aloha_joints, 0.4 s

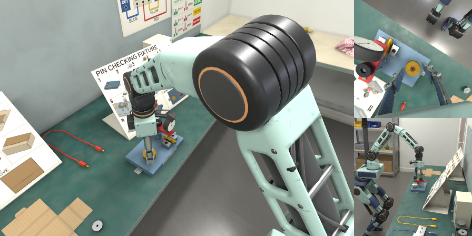R joints 2 32 -20 96 13 55 110, 523 -153 73, 0 0 -100, -68 73 0, 62. Torso joints 266. Base. Camera 221 175 636, 37 -63 -68, -86 -51 1
[0.039, 0.561, -0.354, 1.668, 0.231, 0.952, 1.915, 0.45, 0.266, 0.000, 0.000, 0.000]

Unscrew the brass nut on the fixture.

[0.035, 0.570, -0.354, 1.683, 0.232, 0.923, 1.916, 0.45, 0.266, 0.000, 0.000, 0.000]
